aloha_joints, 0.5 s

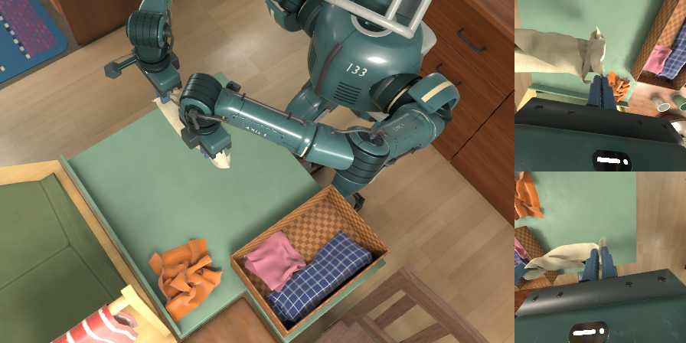R joints 128 27 -109 75 -57 98 45, 499 -149 282, 0 2 -100, 0 -100 -2, 7. L joints 121 7 -98 62 119 -101 -124, 498 17 280, 0 -1 -100, -2 100 -1, 2. Torso joints 247. Base. Camera 734 437 1212, -28 -31 -91, -79 61 4
[2.112, 0.126, -1.708, 1.077, 2.080, -1.764, -2.160, 0.02, 2.235, 0.466, -1.894, 1.310, -0.996, 1.710, 0.790, 0.06, 0.247, 0.000, 0.000, 0.000]

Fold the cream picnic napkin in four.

[2.132, 0.145, -1.734, 1.115, 2.130, -1.723, -1.960, 0.00, 2.204, 0.581, -1.823, 1.334, -0.969, 1.685, 0.573, 0.23, 0.248, 0.000, 0.000, 0.000]
